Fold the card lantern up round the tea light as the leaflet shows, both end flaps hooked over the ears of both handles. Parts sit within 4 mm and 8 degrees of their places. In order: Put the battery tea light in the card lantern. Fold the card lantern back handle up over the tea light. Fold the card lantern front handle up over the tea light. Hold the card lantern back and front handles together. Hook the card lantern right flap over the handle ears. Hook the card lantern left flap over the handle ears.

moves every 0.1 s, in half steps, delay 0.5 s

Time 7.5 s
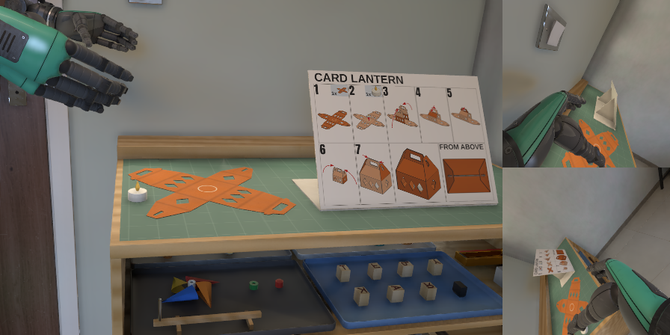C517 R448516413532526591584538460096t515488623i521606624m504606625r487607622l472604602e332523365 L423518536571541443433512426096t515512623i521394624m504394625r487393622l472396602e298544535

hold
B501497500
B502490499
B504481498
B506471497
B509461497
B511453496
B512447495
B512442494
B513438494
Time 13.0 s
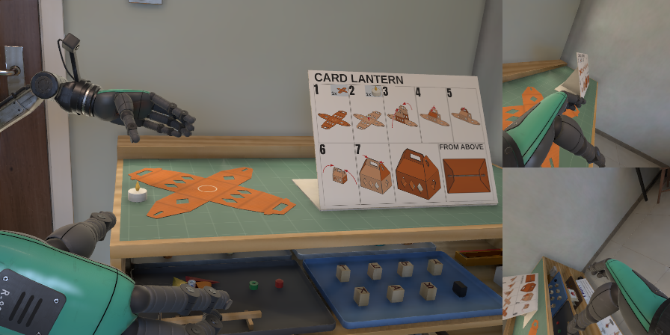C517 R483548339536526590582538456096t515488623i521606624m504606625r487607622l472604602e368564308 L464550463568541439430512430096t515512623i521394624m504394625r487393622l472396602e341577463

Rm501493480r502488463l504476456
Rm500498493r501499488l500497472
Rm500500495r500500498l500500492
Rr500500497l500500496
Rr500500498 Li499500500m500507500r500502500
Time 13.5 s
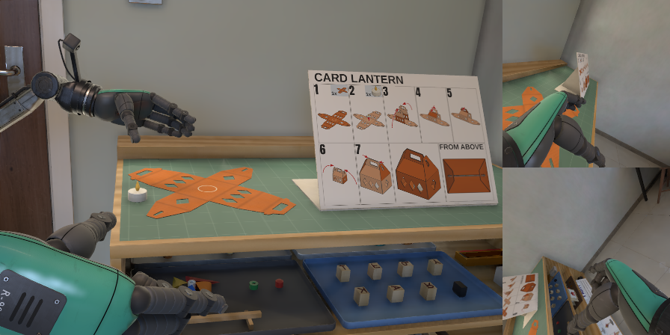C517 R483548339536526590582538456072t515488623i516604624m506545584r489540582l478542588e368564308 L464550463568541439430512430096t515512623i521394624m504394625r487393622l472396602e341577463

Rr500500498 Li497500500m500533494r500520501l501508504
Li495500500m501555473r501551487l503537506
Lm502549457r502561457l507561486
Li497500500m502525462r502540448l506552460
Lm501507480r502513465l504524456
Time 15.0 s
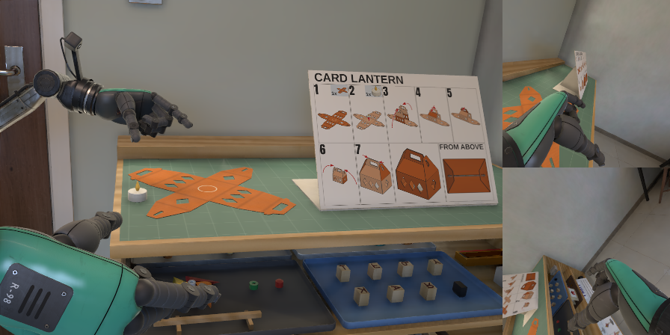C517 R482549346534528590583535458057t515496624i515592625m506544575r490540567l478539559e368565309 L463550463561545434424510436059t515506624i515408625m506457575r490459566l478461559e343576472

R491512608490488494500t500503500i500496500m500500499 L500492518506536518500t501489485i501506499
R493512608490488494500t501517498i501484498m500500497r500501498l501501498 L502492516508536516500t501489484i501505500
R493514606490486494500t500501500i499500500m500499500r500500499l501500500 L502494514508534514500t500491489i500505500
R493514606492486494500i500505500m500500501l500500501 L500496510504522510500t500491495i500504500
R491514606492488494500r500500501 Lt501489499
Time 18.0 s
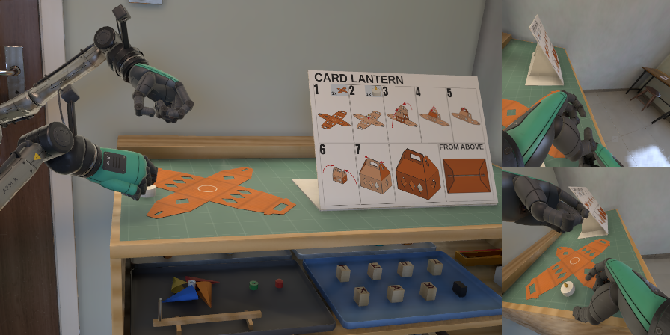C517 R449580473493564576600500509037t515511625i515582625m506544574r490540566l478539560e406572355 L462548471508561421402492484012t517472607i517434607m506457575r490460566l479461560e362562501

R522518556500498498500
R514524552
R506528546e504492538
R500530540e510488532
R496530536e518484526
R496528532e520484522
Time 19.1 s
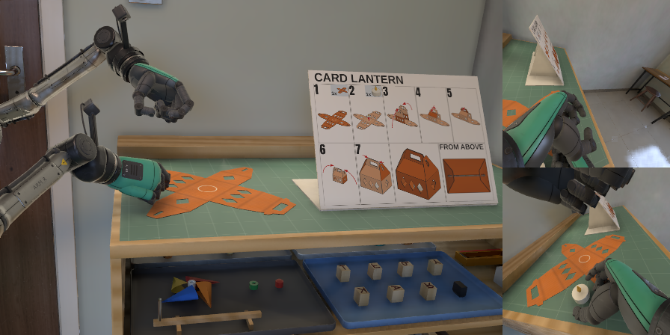C517 R452589490493564576600499510037t515511625i515582625m506544574r490540566l478539560e410567369 L461548471508561421402492484012t517472607i517434607m506457575r490460566l479461560e362562501

hold
Rl501500500
R500502498
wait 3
Rt500505500i500494500
Rt500511500i500489500l499500500
Rt500511500i500488500
Rt500511500i500490500
Rt500503500i500496500
Rt500501499
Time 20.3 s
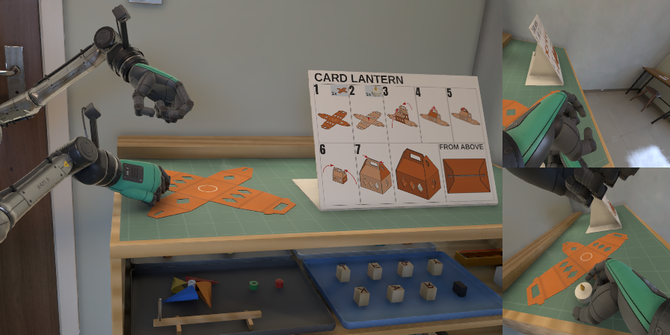C517 R452590491493564576600499510037t515511625i515582625m506544574r490540566l480539560e411567370 L461548471508561421402492484012t517472607i517434607m506457575r490460566l479461560e362562501

Rt500505498i500494498m500500498r500500498l500501499
Rt500508498i501492498m500500497r500500497l501500497
Rm500500497r500500497l501501497
Rm500500497r500500497
Rt500504500i500496500m500500497r500500497l500500498
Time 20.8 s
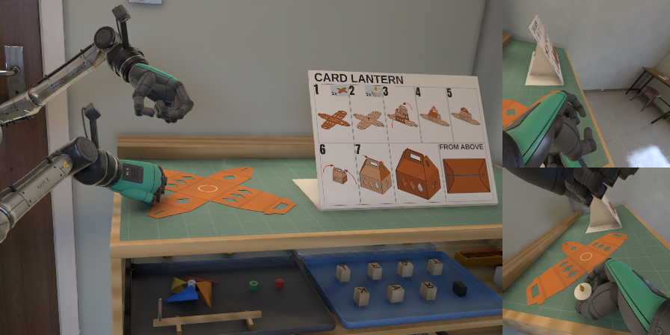C517 R452590491493564576600499509021t515521624i515570625m506544574r490540566l479539559e411567370 L461548471508561421402492484012t517472607i517434607m506457575r490460566l479461560e362562501

Rt500505499i500495499m500500497r500500497l500500498
Rt500506499m500500497l500500498
R500496500t500504499i500496499r500501499l500501499 L498502504502502500500
R500480496e518492494 L490510528514510496500
R504464494500502500500m500500501e532484492 L482518554526518492500
R512462492500508500500l500500501e526484498 L476522570532522492500
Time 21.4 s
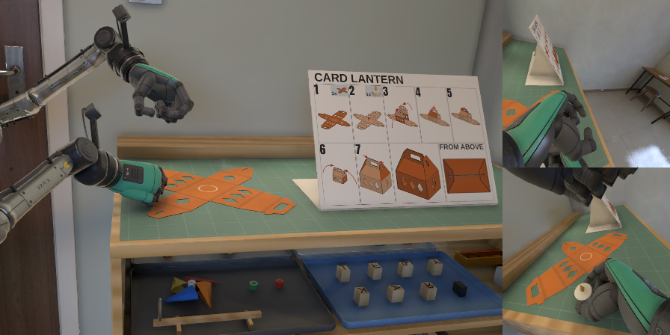C517 R452590491493564576600499509021t515521624i515570625m506544569r490540561l479540555e411567370 L461548471508561421402492484012t517472607i517434607m506457575r490460566l479461560e362562501

R520472492500518502500e518488506 L476524572532524492500
R530484494500526502500e514486514 L474526570532524492500
R538490496500532500500e516482522 L476526570534524492500
R544494494500534500500e516478526 L476526570534524492500
R544496494500534500500e516476530 L476526570534524492500
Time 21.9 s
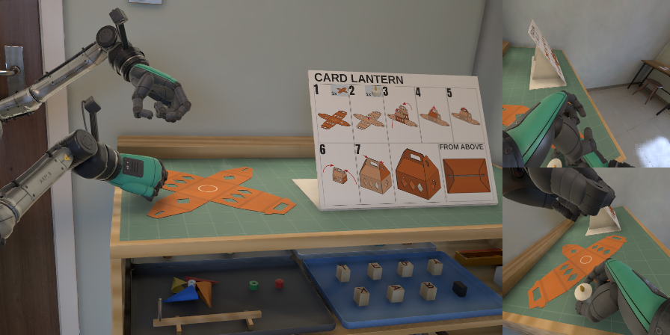C517 R453585490495564577600499507021t515521624i515570625m506544568r490541560l479541554e415565368 L458551480503572430400498494012t517472607i517434607m506457575r490460566l479461560e360559505

R544496494500534500500e516474534 L474526568532524492500
R540496498500534500500e516472536 L474526568532522490500
R528496498498522500500 L472528570532522490500
L472528570534524492500
L472526568534524492500
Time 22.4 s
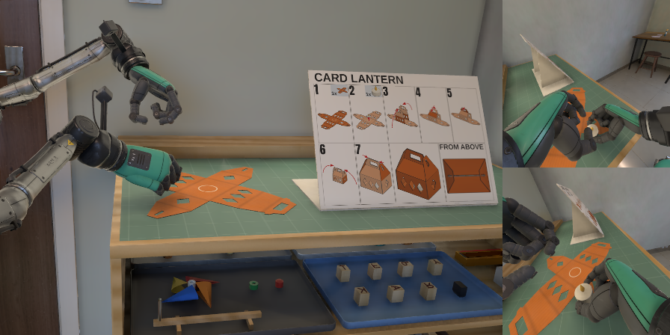C517 R465582488517564575598500478021t515521624i515570625m506544568r490541560l478541555e419560373 L451559500496590456402504517012t517472607i517434607m506457575r490460566l479461560e356553511

L474528566534524492500
L476536562532522492500
L478546554530520494500
L486566536518512496500
L494584520
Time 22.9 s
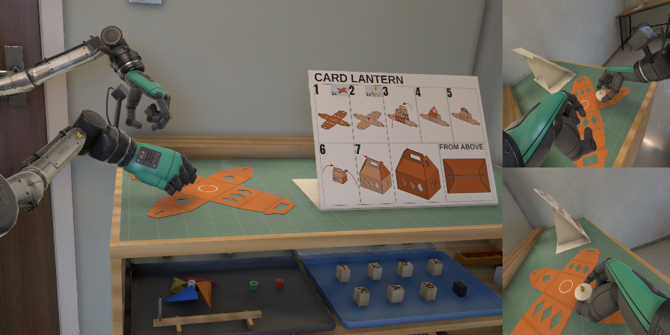C517 R470582488526565572594500466021t515521624i515570625m506544568r490541560l478541555e421557378 L445566517497598481407504536012t517472607i517434607m506457575r490460566l479461560e351549515

L498588506
L498574500502500500500
L500544498
hold
L500500500
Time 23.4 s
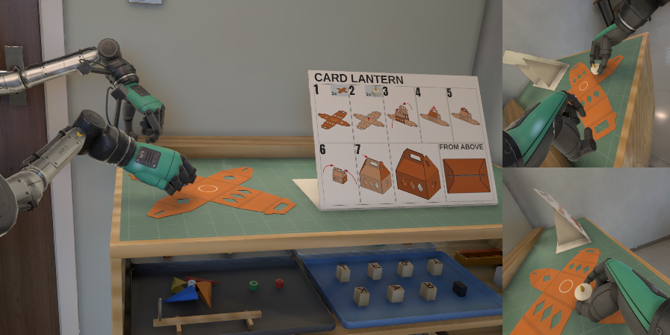C517 R470582488526565572594500466021t515521624i515570625m506544568r490541560l478541555e421557378 L441580529500600500413500549012t517472607i517434607m506457575r490460566l479461560e346550515

hold
hold
L500502500
L498506500
L498510500
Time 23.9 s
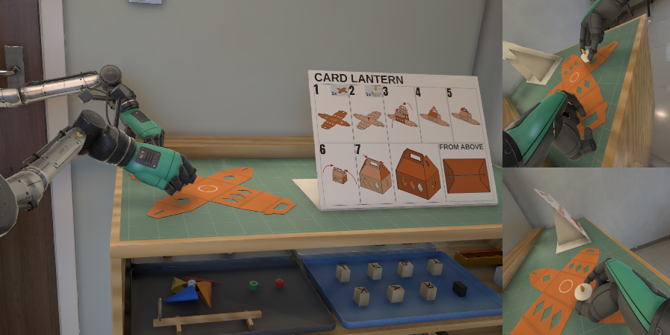C517 R470582488526565572594500466021t515521624i515570625m506544568r490541560l478541555e421557378 L441590529500600500413500549012t517472607i517434607m506457575r490460566l479461560e345552513

L498510500
L498510500
L498510500
L498512500
L498512500
L498512500
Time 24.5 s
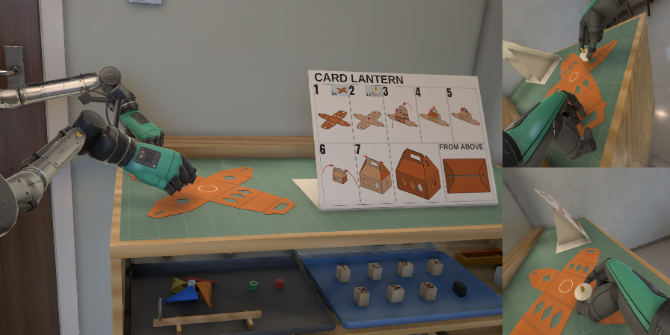C517 R470582488526565572594500466021t515521624i515570625m506544568r490541560l478541555e421557378 L440592529500600500413500549012t517472607i517434607m506457575r490460566l479461560e345553512

L500498500
hold
Li500500502
Li500500501
hold
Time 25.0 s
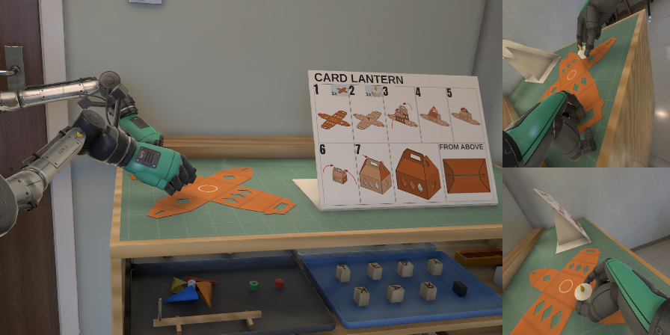C517 R470582488526564572594500466021t515521624i515570625m506544568r490541560l478541555e421557378 L440594529501600500413500549012t517472607i518434607m506457575r490460566l479461560e344553512

hold
L500502500
L500502500500498502500
hold
L500502500500500502500
Li499499500
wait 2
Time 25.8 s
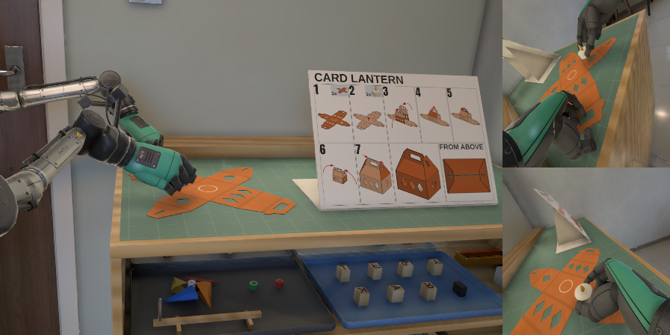C517 R470582488526565572594500466021t515521624i515570625m506544568r490541560l478541555e421557378 L440594529500600500413500549012t517472607i518434608m506457575r490460566l479461560e345553512

Lt500495500i500504501
hold
Li501505500
Li501505500
Li501505500
Lt500499500i500505500
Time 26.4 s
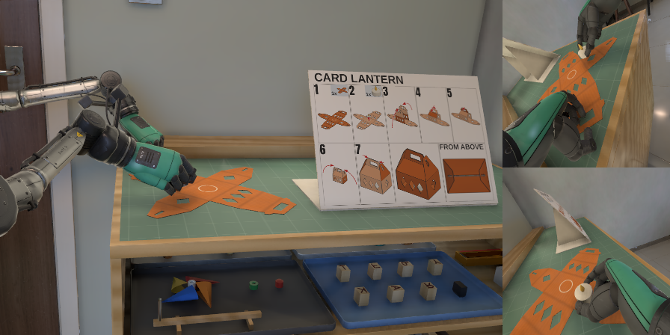C517 R470582488526565572594500466021t515521624i515570625m506544568r490541560l478541555e421557378 L440594529499600500413499549011t517472607i517434607m506457575r490460566l479461560e345553512

Lt500498500i500505500
Lt500497500i500505500
Lt501497500i501505499
Lt501497500i501504499
Lt500497500i500500499
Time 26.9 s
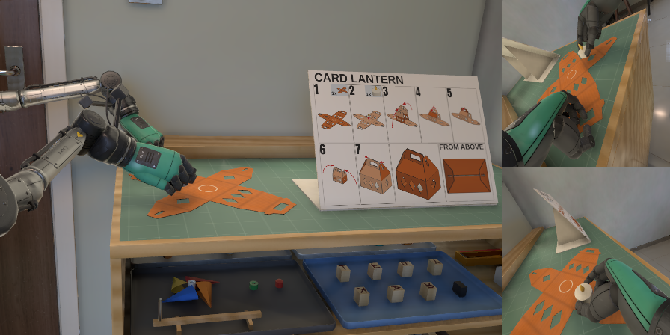C517 R470582488526565572594500466021t515521624i515570625m506544568r490541560l478541555e421557378 L440594530499600500413499549002t517466606i519441608m506457574r490460566l479461560e345553512

L498502500
Lt500497500
Lt500497501
Lt500497501
Lt500501500i500501500
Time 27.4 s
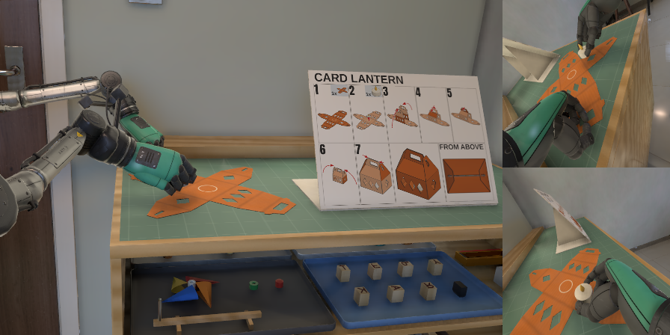C517 R470582488526565572594500466021t515521624i515570625m506544568r490541560l478541555e421557378 L440594529499600500413499549000t518462606i519447608m506457574r490460566l479461560e345553512

Lt501498498i501504498m500500498r500500498l500500498
Li501505498m500500497r500500497
L500502500m500500497r500500497l500500497
Li500503499m500500497r500500497
Lm500500497r500500497l500500498
Lm500500497r500499498l500499498
Lm500500497
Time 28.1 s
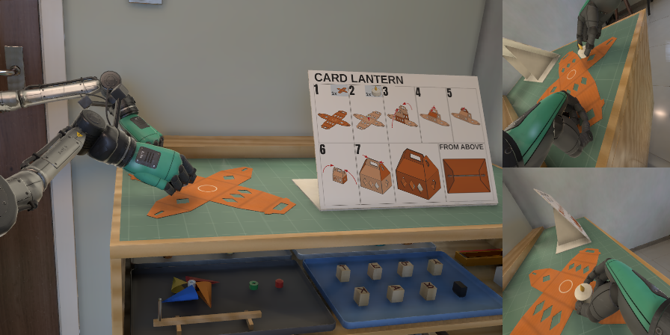C517 R470582488526565572594500466021t515521624i515570625m506544568r490541560l478541555e421557378 L440594529499600500413499549000t518459605i519447607m506457573r490460565l479461558e345553512

Lt500498499
L500498500t500501500i500499500m500500501r499500501l500500501
L498496500t500508501i499492500m500499503r500500502l501501503
L496494500t500512501i499487500m500499504r500500502l500501504
L494494502t500511502i499489501m500499504r500500502l500501503
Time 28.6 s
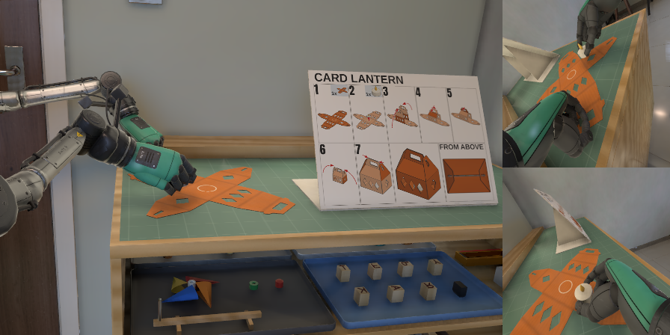C517 R470582488526565572594500466021t515521624i515570625m506544568r490541560l478541555e421557378 L440594529499600500413499549000t518459605i519447607m506456568r491459561l478460555e345553512

L492494504i499494501r500500502
L492496504498498500500t499503500m500501503r500500502
L494498502t500501499r500500502
hold
hold
L500498500
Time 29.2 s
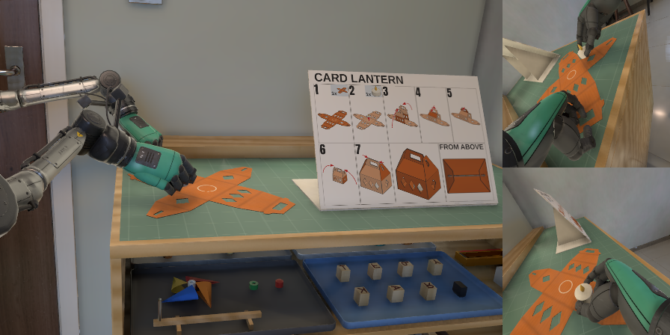C517 R470582488526565572594500466021t515521624i515570625m506544568r490541560l478541555e421557378 L439594530499600500413499549011t518471607i518435608m507455572r490459564l478461559e344553512

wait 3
L500500500
L500502500502502500500
L500506500
L500508500
L500510498
L500512498
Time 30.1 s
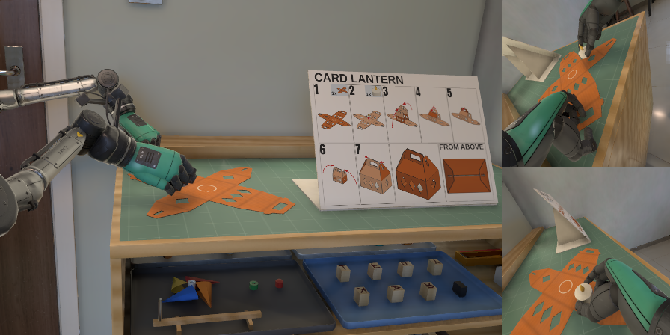C517 R470582488526565572594500466021t515521624i515570625m506544568r490541560l478541555e421557378 L438593530499600499412499548012t518472606i517434608m507457574r490459566l478461559e343553512

L498498500
hold
hold
hold
hold
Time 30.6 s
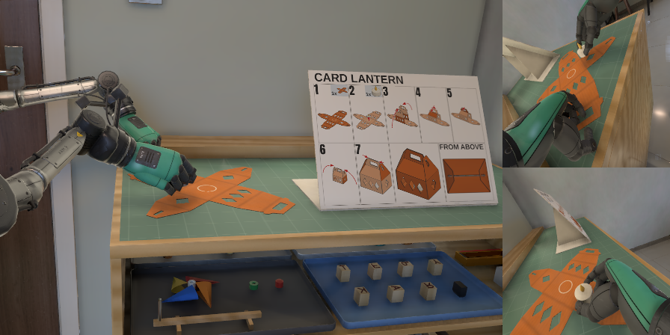C517 R470582488526565572594500466021t515521624i515570625m506544568r490541560l478541555e421557378 L439594530499600500413499548012t518472606i518435607m507457574r490459566l478461559e344553512

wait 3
L500502498
hold
hold
L500500500
hold
Lt500495500i501505500
hold
hold
Lt500498500i500505500
hold
Lt500498500i500504500
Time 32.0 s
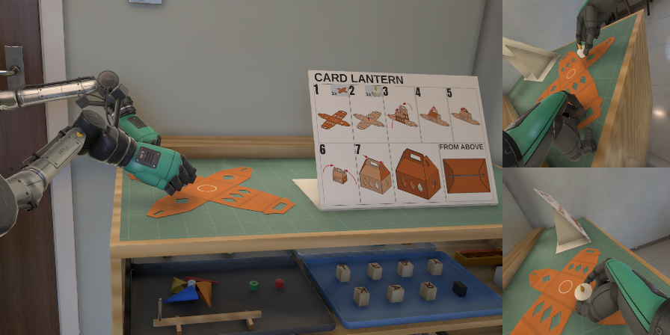C517 R470582488526565572594500466021t515521624i515570625m506544568r490541560l478541555e421557378 L438594530499600500413499549012t518472606i517434608m507457574r490459566l478461559e343553512

Lt500497500i501505500
Lt500497500
Lt500501499i500501499
Lt500498498i500503498m500500498r500500499l501500499
L500502500t501495497i501505497m500500497r500500497l501500497
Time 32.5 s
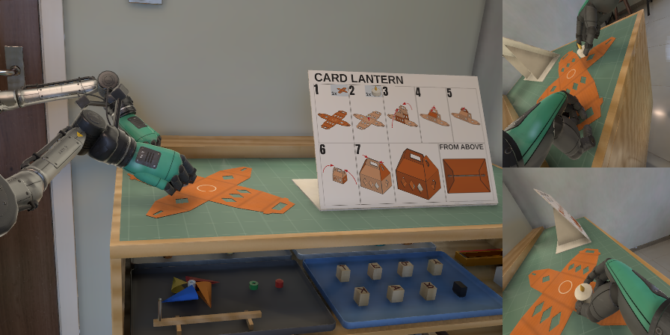C517 R470582488526565572594500466021t515521624i515570625m506544568r490541560l478541555e421557378 L438594530499600500413499549003t518467606i518442608m507457574r490459566l478461559e343553512

L500502500m500500497
Lt500493497i501506497m500500497r500500497l501500497
Lm500500497r500500497
Lm500500497l500500498
Lm500500497r500500497l500500498
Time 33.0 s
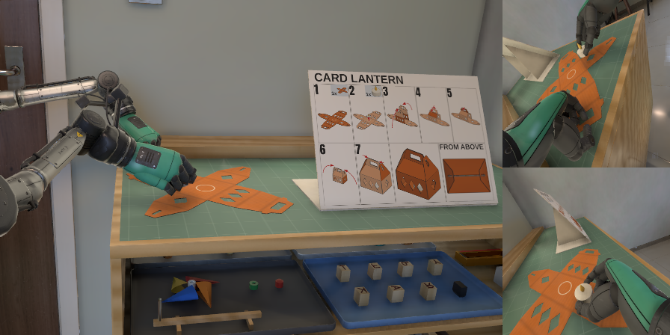C517 R470582488526565572594500466021t515521624i515570625m506544568r490541560l478541555e421557378 L438594530499600500413499549001t518466606i519444608m507456573r490459564l479461558e343553512

hold
Lm500500497r500499497l500499498
hold
Lm500500497
Lm500499498r499499499l500499499
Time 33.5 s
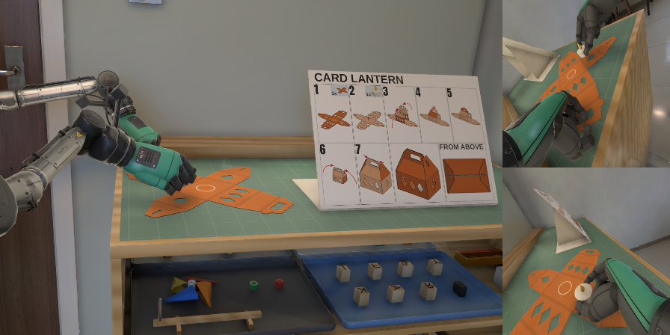C517 R470582488526565572594500466021t515521624i515570625m506544568r490541560l478541555e421557378 L438594530499600500413499549001t518466606i519443608m507456567r491460559l479461554e343553512

hold
L498500498t501494497m500499499r499499499l500499499
L496500494t501495498i501505498r500499499
L490498484500502500500
L482498474500506500500t500495498
L476500466500508500500
L472500460500508500500
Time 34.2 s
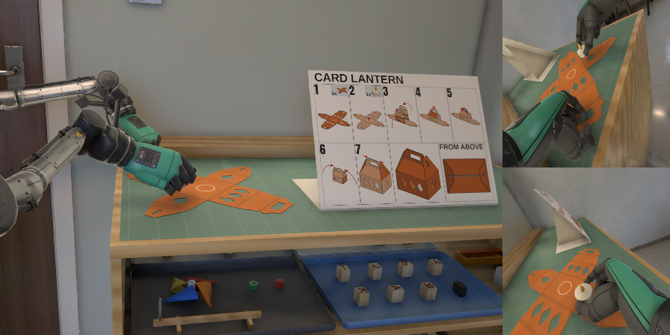C517 R470582488526565572594500466021t515521624i515570625m506544568r490541560l478541555e421557378 L438594530499600500413499549002t518466606i519443608m507455563r490458557l478459551e343553512

L470500458500510500500t500496498m500500501
L472500458500510500500
L476500466500508500500
L482500474i501504498r500500501l500500501
L490500486498504500500
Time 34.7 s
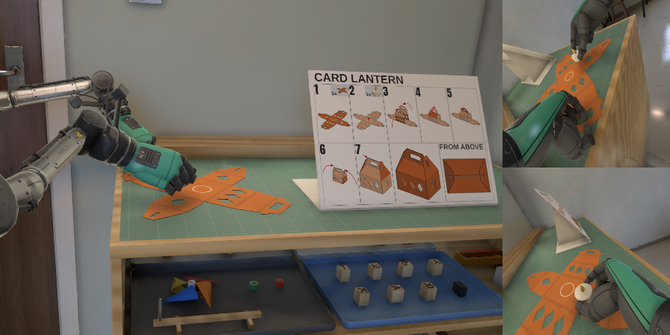C517 R470582488526565572594500466021t515521624i515570625m506544568r490541560l478541555e421557378 L435594525499600501414499552002t518466607i519444608m507455563r490458556l478459551e338554510

hold
hold
L500500500
hold
Lt500498499i500502499
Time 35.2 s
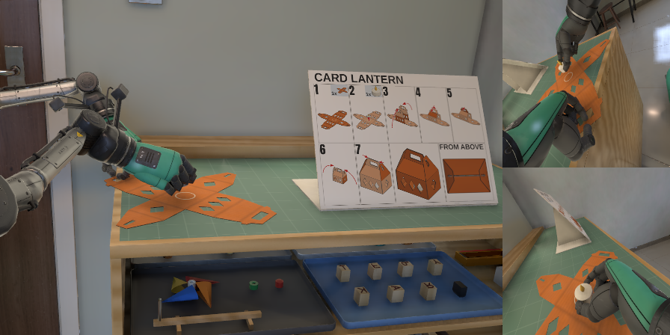C517 R470582488526565572594500466021t515521624i515570625m506544568r490541560l478541555e421557378 L429594516500600501418499557002t518466607i519444608m507455564r490458557l478459551e332554508

Lt501500500i500501500
Lt500501500i500499500
Lt500502500i500498500
Lt500503500i500497500
Lt500503500i500496500
Lt500506501i499490500m500501504r500502502l500500501
Lt499503500i498491500m500500506r500501504l501502505
Li499495500m500500506
Li499499500m500500505r500500502l500501502
Lm499501504r500500502l500500502
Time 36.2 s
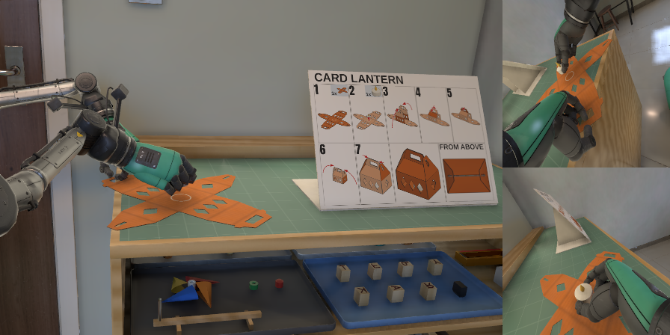C517 R470582488526565572594500466021t515521624i515570625m506544568r490541560l478541555e421557378 L428594516500600500418500558005t518469607i519442608m507455564r490458557l478459552e332554508

Lr500500502
L500494500m500500502r500500502
L500490500m500500501r500500502l500500502
L502476500r500500502
L502460500500498502500i500501500
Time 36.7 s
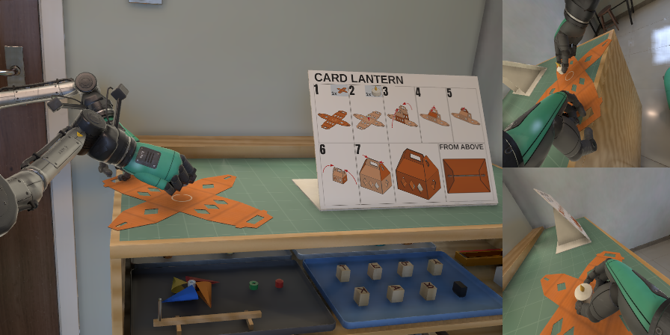C517 R470582488526565572594500466021t515521624i515570625m506544568r490541560l478541555e421557378 L428594516500600500418500558013t517472607i517433608m506456572r490459562l478460556e332554508

L512442504498498498500r500501501l501500501
Re508494498 L526430508492500490500r500501501
R498504498 L542426512486500480500
R498510496e512492496 L554428514482500474500
R496516494e510494494 L548446510484500478500
